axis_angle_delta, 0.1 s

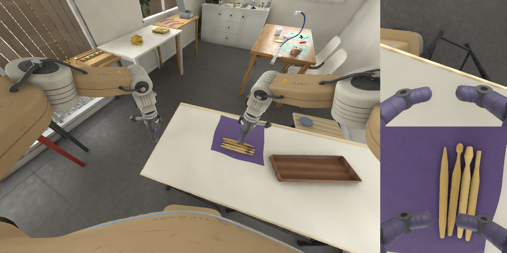R 480 -208 55, 1 0 -100, -97 24 -1, 26, tips 0 -21 130, 0 21 131. L 450 205 63, 0 0 -100, 99 16 0, 26, tips 0 22 130, 0 -21 131. Base. Camera 94 7 598, 62 6 -78, 9 -100 0

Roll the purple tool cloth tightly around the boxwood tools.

right position: 0.0 0.0 0.8; rotation: -0.26 0.96 -0.07 0.3; gripper: 2.5; thumb: 0.0 0.0 0.0; index: 0.0 0.0 0.0
left position: 0.0 0.0 0.0; gripper: 2.6; thumb: 0.0 0.0 0.0; index: 0.0 0.0 0.0
